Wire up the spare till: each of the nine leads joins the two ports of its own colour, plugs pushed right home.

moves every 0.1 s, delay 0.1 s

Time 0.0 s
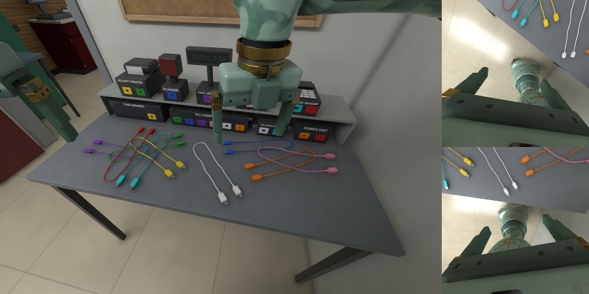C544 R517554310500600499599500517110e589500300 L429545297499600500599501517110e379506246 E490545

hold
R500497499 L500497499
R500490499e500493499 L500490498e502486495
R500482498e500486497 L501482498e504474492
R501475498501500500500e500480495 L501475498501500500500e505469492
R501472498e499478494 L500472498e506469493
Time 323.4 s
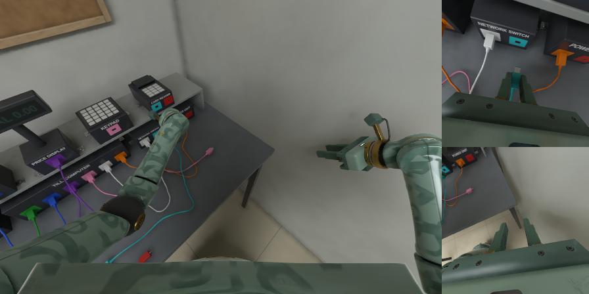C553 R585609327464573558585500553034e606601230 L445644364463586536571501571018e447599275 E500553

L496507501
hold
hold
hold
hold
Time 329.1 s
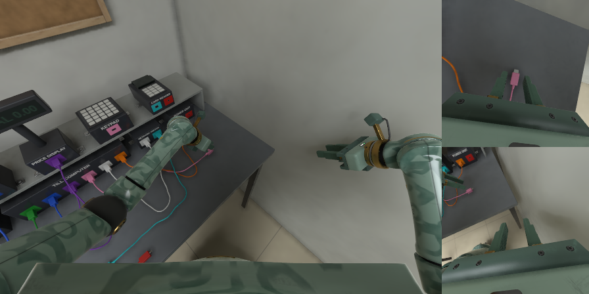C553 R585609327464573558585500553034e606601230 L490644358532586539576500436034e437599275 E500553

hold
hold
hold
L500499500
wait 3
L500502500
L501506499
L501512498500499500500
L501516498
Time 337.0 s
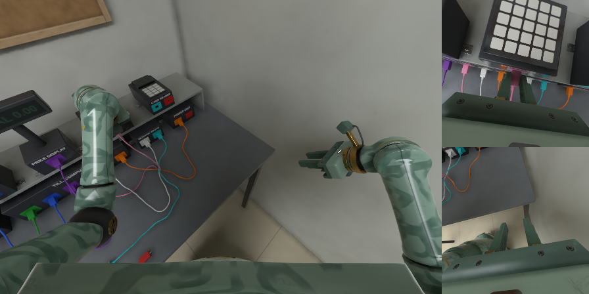C553 R567614320456577546571499570034e604602231 L407614351463586535570501572018e431602269 E500553

R448515481497485497500e484508507 L504492496
R448516481498487498500e479510506 L509484491
R449515482498489498500e476511505 L516477486
R449515481498491498500e472512503 L527477481500503501500
R450515481499492498500e470511500 L537481480501508501500
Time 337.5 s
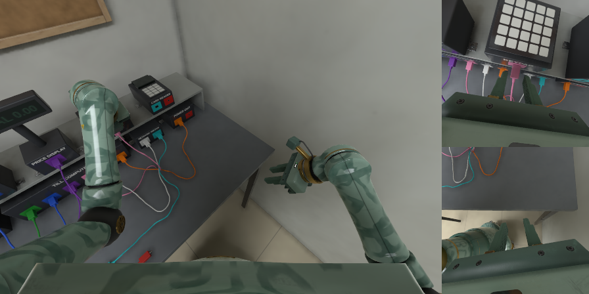C553 R540623311450581530551500586034e595607234 L411608347463586535570501571033e437602270 E500553

R451514482499493498500e469510498 L547489484502515502500
R455513484500495499500e470508497 L553496491503522503500
R466509489500497499500e477506497 L554503497503528503500
R478506492500498500500 L550506499504532502500
R489503496 L539507499505535501500e465507481
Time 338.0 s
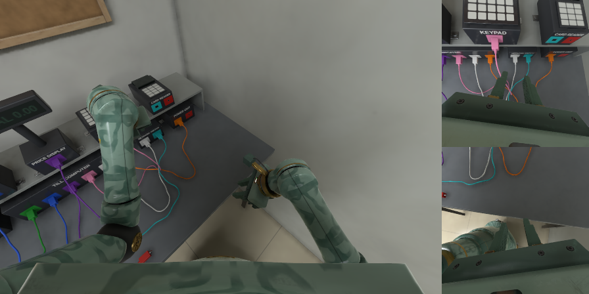C553 R516630302450583523541499591034e579612234 L435603341473583549589501546033e445606263 E500553

L528508496505536500500e453504480
L516509489505536500500
L506508482506536499500
L499507475505536498500
L496506471505533498500
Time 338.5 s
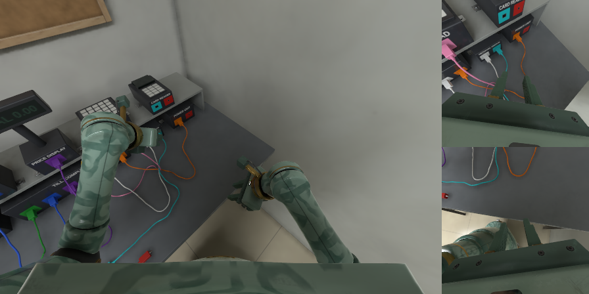C553 R513631301449583523541500591034e578612233 L448607337509577563599501485033e422608250 E500553

L495504476504525498500
L496503483503517498500
L498501491
hold
L500500500500501500500
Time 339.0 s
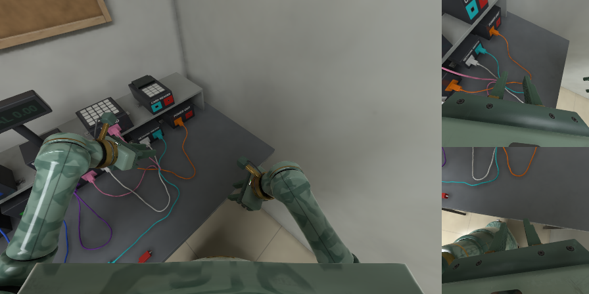C553 R513631301449583523541500591034e578612233 L446609327536573559585500448033e405603236 E500553

hold
hold
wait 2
B500500502
B500500508
B500500518
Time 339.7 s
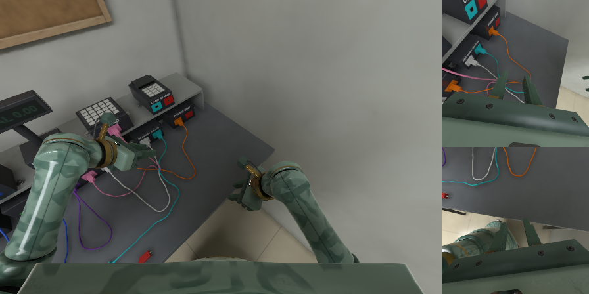C553 R513631301449583523541500591034e578612233 L446609327536573558585500447033e405603236 E500553

B500500528
B500500537
B500500545
B500500554
B500501560
